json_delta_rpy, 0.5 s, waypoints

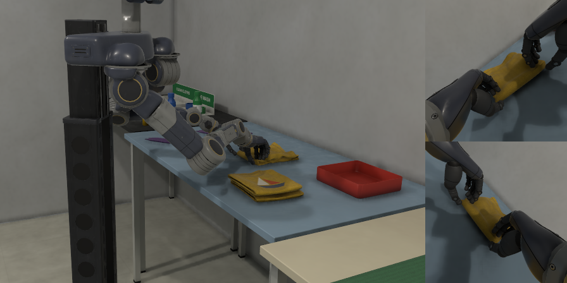R 425 316 25, 19 31 -93, 44 82 37, 19, tips 16 30 124, 21 65 125, 4 63 125, -13 63 122, -28 64 109. L 351 435 24, 41 4 -91, -85 -34 -40, 20, tips 15 -28 124, 21 -64 125, 4 -63 125, -12 -63 122, -27 -65 109. Base. Camera 480 -1511 564, -12 96 -25, 99 13 2

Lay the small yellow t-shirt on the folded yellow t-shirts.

{"right": {"position": {"x": 11.4, "y": 8.8, "z": -1.6}, "rotation": {"roll": 0.0, "pitch": -0.1, "yaw": 0.0}, "grip": 0.00, "thumb": {"thumb_x": -0.6, "thumb_y": 8.2, "thumb_z": 0.1}, "index": {"index_x": 0.0, "index_y": -9.2, "index_z": 0.1}, "middle": {"middle_x": 0.0, "middle_y": -9.4, "middle_z": 0.1}, "ring": {"ring_x": 0.0, "ring_y": -9.5, "ring_z": 0.0}, "little": {"little_x": 0.6, "little_y": -8.5, "little_z": 0.0}}, "left": {"position": {"x": 11.2, "y": 8.5, "z": -1.2}, "grip": 0.00, "thumb": {"thumb_x": 0.2, "thumb_y": -6.6, "thumb_z": 0.1}, "index": {"index_x": 0.0, "index_y": 8.0, "index_z": 0.1}, "middle": {"middle_x": 0.0, "middle_y": 9.2, "middle_z": 0.1}, "ring": {"ring_x": 0.0, "ring_y": 9.5, "ring_z": 0.1}, "little": {"little_x": -0.3, "little_y": 9.6, "little_z": 0.0}}}
